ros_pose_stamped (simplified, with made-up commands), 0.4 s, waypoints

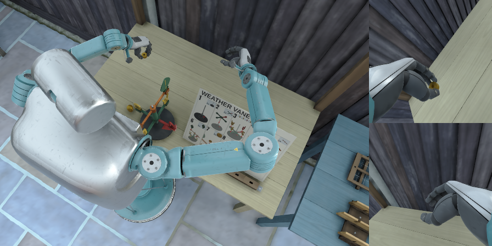R 569 -232 312, 7 76 -64, 100 -9 0, 30, tips 15 24 124, 24 69 125, 7 69 125. L 493 138 169, 3 -1 -100, -95 31 -4, 17, tips 15 -28 124, 25 -58 126, 6 -61 125. Base. Camera -68 -407 1266, 30 18 -94, 49 -87 -1
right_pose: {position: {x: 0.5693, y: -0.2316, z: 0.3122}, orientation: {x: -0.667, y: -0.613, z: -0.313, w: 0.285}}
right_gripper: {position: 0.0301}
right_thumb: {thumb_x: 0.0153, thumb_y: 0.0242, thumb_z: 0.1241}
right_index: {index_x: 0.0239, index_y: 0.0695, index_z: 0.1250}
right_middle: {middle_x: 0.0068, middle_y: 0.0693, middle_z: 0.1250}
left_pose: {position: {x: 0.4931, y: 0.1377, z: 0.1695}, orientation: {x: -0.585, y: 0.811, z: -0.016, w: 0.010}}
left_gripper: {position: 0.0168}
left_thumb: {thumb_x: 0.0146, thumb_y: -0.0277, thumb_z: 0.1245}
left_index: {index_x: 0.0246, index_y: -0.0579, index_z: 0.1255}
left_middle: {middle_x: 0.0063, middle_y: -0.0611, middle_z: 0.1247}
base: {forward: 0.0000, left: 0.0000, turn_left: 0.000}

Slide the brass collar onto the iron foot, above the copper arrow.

right_pose: {position: {x: 0.5685, y: -0.2344, z: 0.3142}, orientation: {x: -0.665, y: -0.617, z: -0.312, w: 0.283}}
right_gripper: {position: 0.0303}
right_thumb: {thumb_x: 0.0152, thumb_y: 0.0240, thumb_z: 0.1240}
right_index: {index_x: 0.0238, index_y: 0.0696, index_z: 0.1247}
right_middle: {middle_x: 0.0072, middle_y: 0.0693, middle_z: 0.1250}
left_pose: {position: {x: 0.4802, y: 0.1281, z: 0.1815}, orientation: {x: -0.575, y: 0.818, z: -0.016, w: 0.008}}
left_gripper: {position: 0.0019}
left_thumb: {thumb_x: 0.0166, thumb_y: -0.0422, thumb_z: 0.1206}
left_index: {index_x: 0.0230, index_y: -0.0512, index_z: 0.1230}
left_middle: {middle_x: 0.0057, middle_y: -0.0551, middle_z: 0.1219}
base: {forward: -0.0001, left: -0.0003, turn_left: 0.000}
